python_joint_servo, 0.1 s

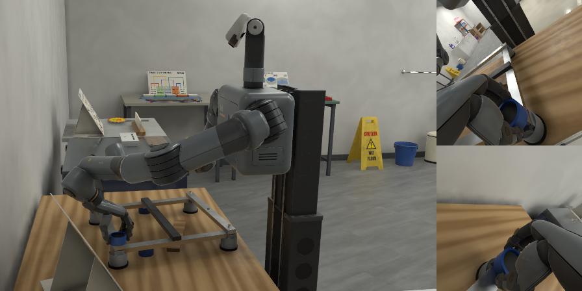R joints 4 35 -18 105 -4 -89 81, 527 -379 94, 3 -2 -100, 53 -85 3, 42, tips 17 18 123, 26 75 124, 6 78 125, -15 71 121. L joints 68 25 -76 73 114 -87 -106, 471 -9 92, -5 -3 -100, 95 32 -6, 41, tips 19 -20 123, 26 -78 125, 6 -76 124, -15 -70 121. Torso joints 735. Base. Camera 547 1445 712, -25 -94 -22, -97 26 3
right.servo_j([0.068, 0.602, -0.318, 1.833, -0.068, -1.558, 1.410])
right.gripper.move(0.042)
right.move_thumb(0.017, 0.018, 0.123)
right.move_index(0.026, 0.075, 0.124)
right.move_middle(0.006, 0.078, 0.125)
right.move_ring(-0.015, 0.071, 0.121)
left.servo_j([1.184, 0.441, -1.325, 1.276, 1.987, -1.516, -1.849])
left.gripper.move(0.041)
left.move_thumb(0.019, -0.020, 0.123)
left.move_index(0.026, -0.078, 0.125)
left.move_middle(0.006, -0.076, 0.124)
left.move_ring(-0.015, -0.070, 0.121)
torso.move(0.735)
base.move(0.000, 0.000, 0.000)

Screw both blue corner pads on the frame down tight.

right.servo_j([0.050, 0.625, -0.312, 1.849, -0.041, -1.511, 1.358])
right.gripper.move(0.027)
right.move_thumb(0.023, 0.050, 0.113)
right.move_index(0.024, 0.058, 0.121)
right.move_middle(0.006, 0.066, 0.122)
right.move_ring(-0.015, 0.071, 0.120)
left.servo_j([1.170, 0.461, -1.314, 1.297, 1.984, -1.480, -1.798])
left.gripper.move(0.026)
left.move_thumb(0.017, -0.048, 0.115)
left.move_index(0.025, -0.056, 0.120)
left.move_middle(0.006, -0.066, 0.121)
left.move_ring(-0.015, -0.071, 0.121)
